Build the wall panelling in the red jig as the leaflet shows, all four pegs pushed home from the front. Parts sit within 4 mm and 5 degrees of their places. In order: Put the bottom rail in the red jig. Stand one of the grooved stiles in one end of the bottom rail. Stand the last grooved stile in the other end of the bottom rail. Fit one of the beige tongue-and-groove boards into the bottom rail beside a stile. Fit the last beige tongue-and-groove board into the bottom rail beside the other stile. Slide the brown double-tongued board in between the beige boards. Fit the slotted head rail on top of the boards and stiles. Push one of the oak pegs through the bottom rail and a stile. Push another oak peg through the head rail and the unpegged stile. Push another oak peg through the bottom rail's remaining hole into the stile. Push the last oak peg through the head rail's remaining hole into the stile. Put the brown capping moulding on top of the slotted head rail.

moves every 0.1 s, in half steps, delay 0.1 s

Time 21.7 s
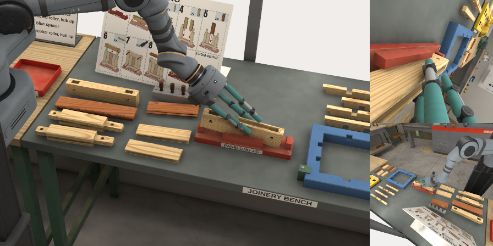C540 R550756565576561479552461576036e469659572

R500524500
R500528500
hold
hold
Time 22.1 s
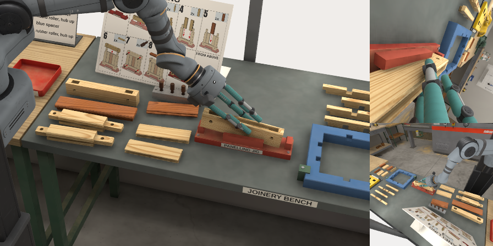C540 R550757565577560479552460576036e469660572

R500526500501498506500
hold
hold
R500522500
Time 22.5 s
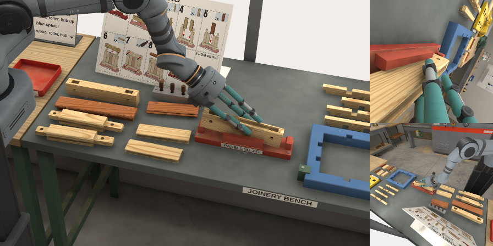C540 R550757565577560479552460576036e469660572

R500518500
R500512500500500502500
R500508500500500500500
R500502500500500500500
R500498500498500498500
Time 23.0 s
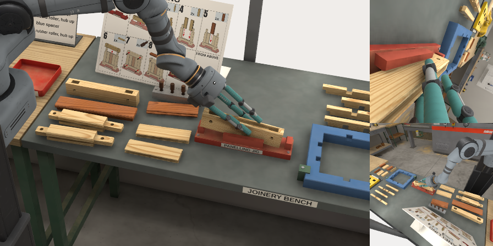C540 R550757565577560479552460576036e468660572

R500492500
R500486500499500496500
R500486500
R498488500501500496500
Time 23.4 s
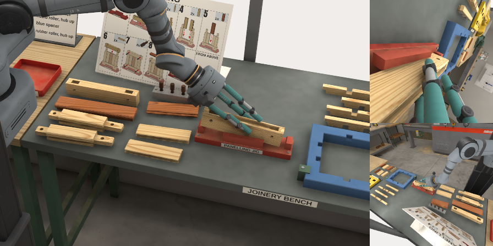C540 R550756565578558479551459576036e468659572

R500486500499500496500
R500488500
R498488500498500498500
R498488500499500496500
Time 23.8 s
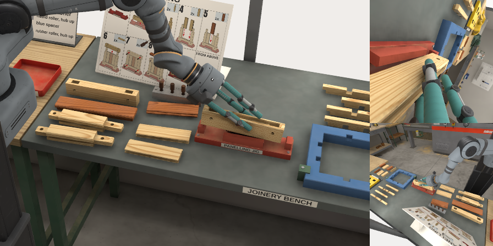C540 R550753565580557479550459576036e467658572

R500488502499500496500
R502488502499500496500
R502488502
R502488502498500498500
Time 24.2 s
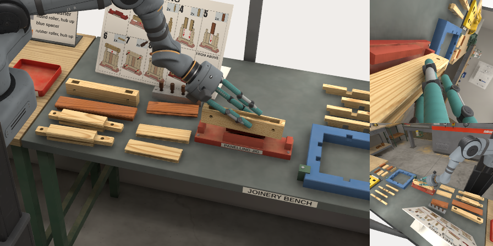C540 R550750565582554478548458577036e466657573

R503492505
R507496507500498498500
R509500508
R507500507
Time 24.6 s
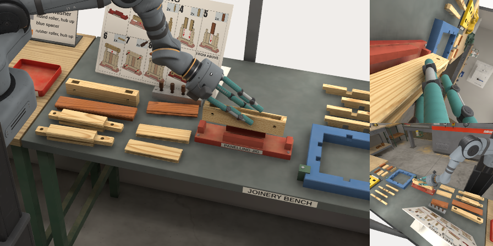C540 R551749566582553478547458577036e465657573

R506500509
R508498510
R509500508
R507500506
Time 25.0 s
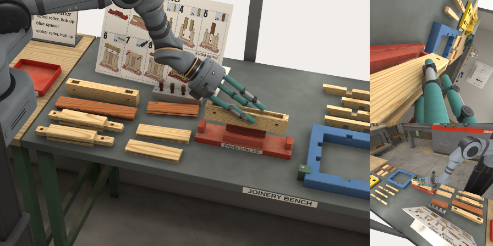C540 R553749568583552479547457577036e466658574

R507500507
R506498509
R506500509
R509500508
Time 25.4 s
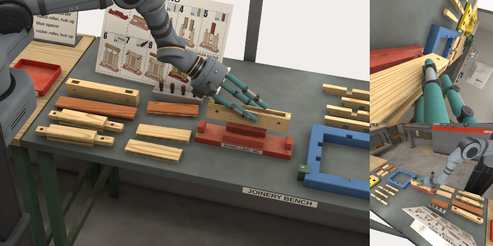C540 R555749570583552479547457577036e466659575

R509500508
R505498505
hold
hold
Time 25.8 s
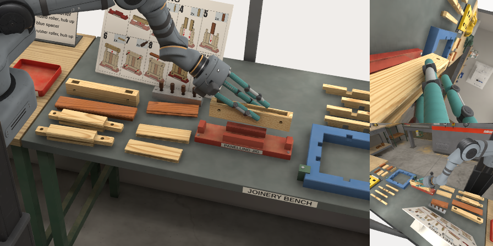C540 R556749571582552479547457577036e467659576

hold
R487506485
R475512472500502498500
R472512468499502496500
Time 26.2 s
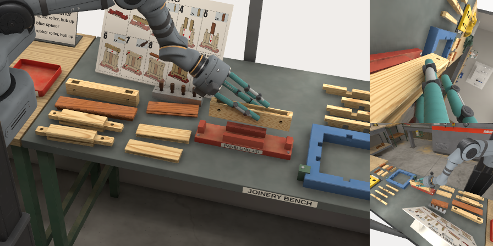C540 R555749570582552479547457577036e467659575

R477510475
R489506485
R497502495500502500500
hold
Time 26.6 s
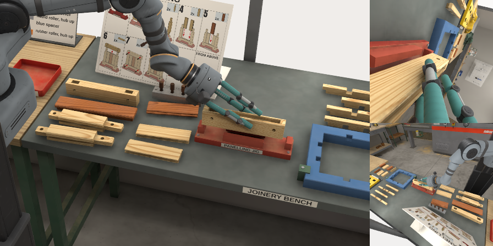C540 R551752565583551478547457577036e466660573

hold
R498502500
R498508500
R500510500
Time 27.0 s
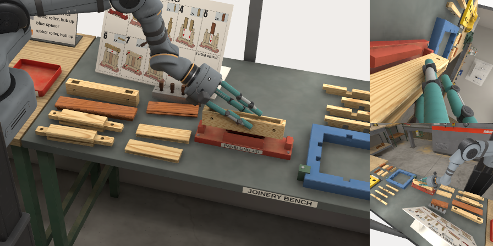C540 R550752565583551477547457577036e466661573

R500510500
R500510500
R500512500
R500512500
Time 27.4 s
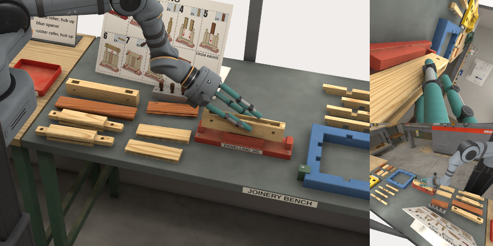C540 R551754565583551477547457577036e466663574

R500512500
R500510500
R500512502
R500512500
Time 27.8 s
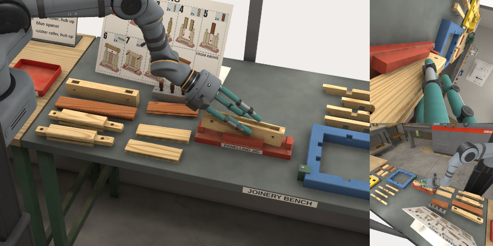C540 R551757565583551478547457577036e466665573

R500514502
R500518502
R500522502
R500524502
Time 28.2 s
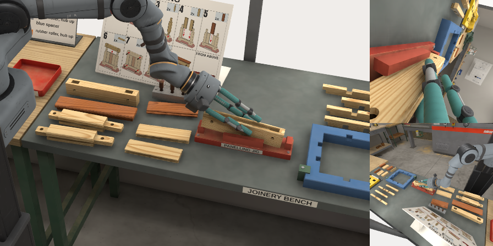C540 R551757565584549477547456577036e466667574

R502504500500500502500
hold
hold
hold
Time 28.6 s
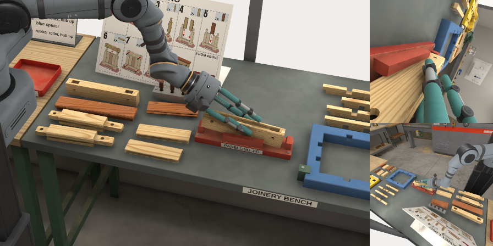C540 R551757565584549477547456577036e466667574

hold
hold
R498504502502500502500
R496508501
R496514499
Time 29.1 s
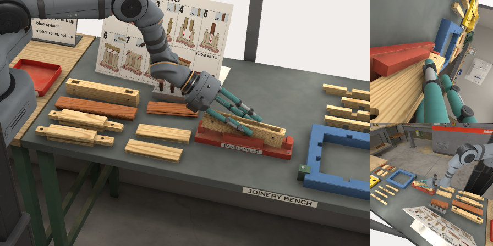C540 R551757564584549477547456577036e466667574

R496518499
R496524499501500504500
R496526501
R496528501
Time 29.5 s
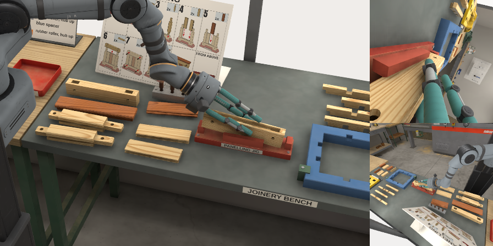C540 R551757564585548477546455577036e466668574

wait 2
R496526499
R498522500499498506500
R498516500499500504500
R498510500500500502500
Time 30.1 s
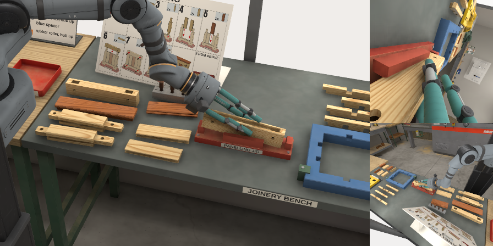C540 R551757565585548477546455577036e466668574

R500506500500500500500
R500500500498500498500
R500496498
R502490498501500496500
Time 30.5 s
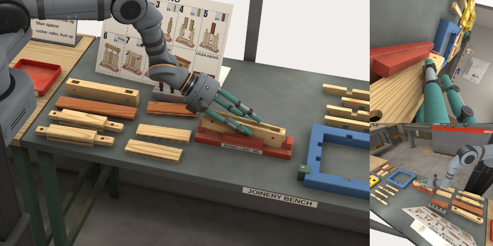C540 R551757565585547477545455577036e466668574

R502486498499500494500
R500486498499500494500
R500486500499500494500
R502486500499502494500
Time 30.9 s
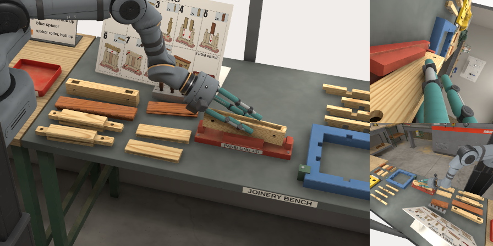C540 R551755564587544477544454577036e465668574

R502488498497502495500
R502488498497500495500
R500488500499500496500
hold
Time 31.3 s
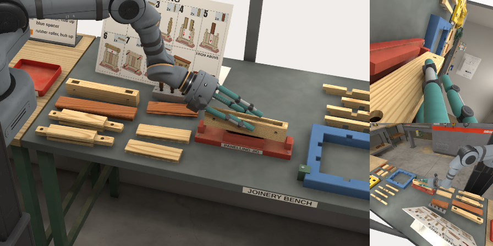C540 R552753564588540476542453578036e465668574

R500496500500500498500
hold
hold
R500502500
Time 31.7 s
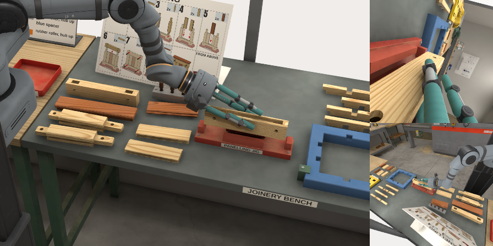C540 R552751564589538476542452578036e464668574

R500506500498498500500
R502508500498498498500
R502510500
R500512502500500498500
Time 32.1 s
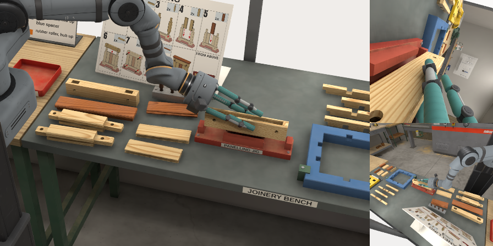C540 R552753564590537476540453578036e464670574

R500510500
R500510500
R500510500
R500510500
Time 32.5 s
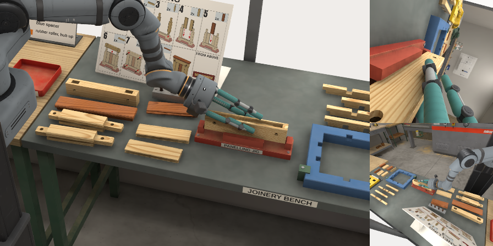C540 R552756564590537476540452578036e464674574

R500512500
R500512500
R500510500
R500510500
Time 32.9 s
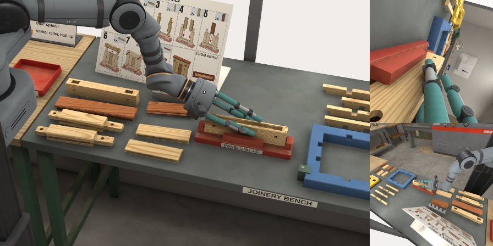C540 R552758564590537476540452578036e465676574

R500512500
R500512500
R500510500
R500512500
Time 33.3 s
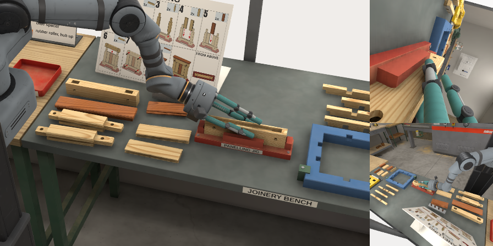C540 R552760564590536476540452578036e465678574

hold
hold
R502502500500500500500
hold
hold
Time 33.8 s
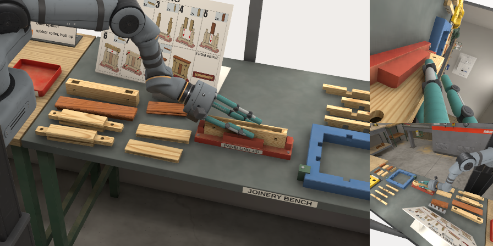C540 R552760564590536476540453579036e465679574

hold
R500500500500500500500
hold
hold
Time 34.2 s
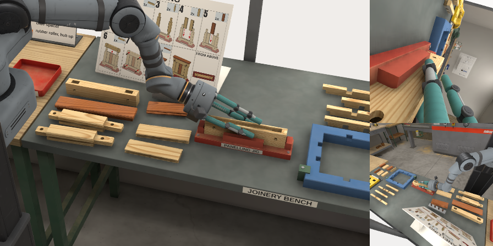C540 R552760564590536476540453579036e465678574

hold
R500500500500500500512
hold
hold
hold
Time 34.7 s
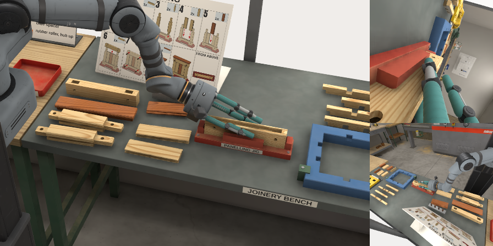C540 R552759564590536476540453579047e465678574

hold
hold
R500486500502500502500
R498468500504500503513
R492456500517506508500
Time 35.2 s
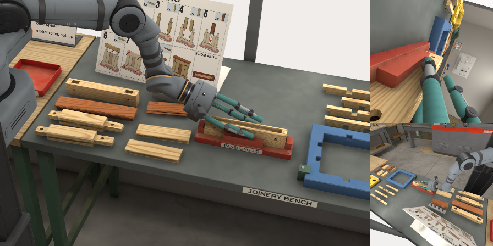C540 R552757564590536476540452578048e465674574

R480460500530514512500
R467470499538520514500
R457482499542522517500
R449488498543524519500
